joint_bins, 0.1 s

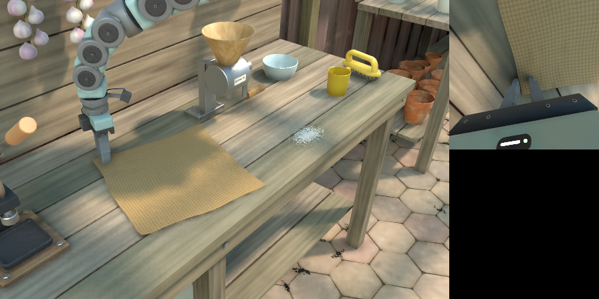R joints 46 26 -1 -4 -1 -20 -27, 555 -447 13, 0 0 -100, 30 96 0, 22. Torso joints 440. Base. Camera 1104 476 740, -62 -55 -57, -67 75 0

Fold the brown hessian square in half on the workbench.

128 128 128 127 128 128 129 49 127 128 128 128
